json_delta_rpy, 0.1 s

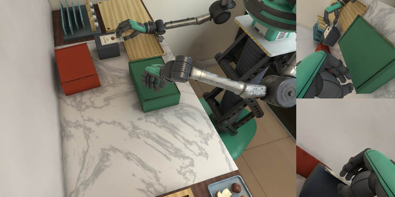R 602 -294 78, 87 0 -49, 49 2 87, 13, tips 15 32 124, 21 60 125, 4 60 125, -12 61 122, -28 63 109. L 560 141 145, 29 -2 -96, 0 100 -2, 6, tips 15 -36 124, 21 -57 125, 4 -57 125, -12 -58 121, -28 -60 110. Base. Camera 743 661 779, -18 -59 -79, -96 29 0

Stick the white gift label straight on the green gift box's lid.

{"right": {"grip": 0.04, "index": {"index_x": 0.0, "index_y": -1.0, "index_z": 0.0}, "middle": {"middle_x": 0.0, "middle_y": -1.3, "middle_z": 0.1}, "ring": {"ring_x": 0.0, "ring_y": -1.3, "ring_z": 0.0}, "little": {"little_x": 0.4, "little_y": -1.4, "little_z": 0.0}}}
